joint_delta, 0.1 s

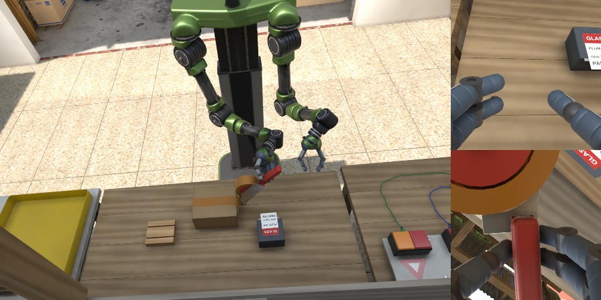R joints -51 15 84 -104 -84 -53, 602 76 1055, 96 -11 -26, -10 71 -69, 16, tips 0 -17 144, 12 16 146, -12 15 146. L joints 28 -1 123 59 -100 63, 540 299 1024, 72 -6 -69, -7 -100 0, 40, tips 0 29 145, 12 -28 147, -12 -28 147. Torso joints 664. Base. Camera 1436 31 2273, -64 -8 -76, 1 99 -12

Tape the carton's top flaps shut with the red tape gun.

R478540385435488481485t500524488i500481493m500481492 L500500500500500499501t500500500i500500500m500500500 B500500500
